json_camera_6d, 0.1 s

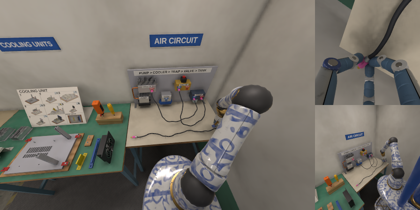R 483 168 797, 33 70 64, -10 -65 76, 9, tips 0 -17 147, 7 7 143, -6 8 144. Base. Camera 735, 0 -69 -72
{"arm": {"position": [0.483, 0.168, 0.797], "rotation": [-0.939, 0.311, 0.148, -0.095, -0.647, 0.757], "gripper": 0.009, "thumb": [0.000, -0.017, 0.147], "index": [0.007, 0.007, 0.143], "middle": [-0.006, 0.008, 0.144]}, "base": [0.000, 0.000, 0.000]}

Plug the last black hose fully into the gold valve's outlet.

{"arm": {"position": [0.479, 0.156, 0.788], "rotation": [-0.929, 0.357, 0.094, -0.173, -0.647, 0.743], "gripper": 0.005, "thumb": [0.000, 0.007, 0.134], "index": [-0.011, -0.007, 0.129], "middle": [0.012, -0.007, 0.129]}, "base": [0.000, 0.000, 0.000]}
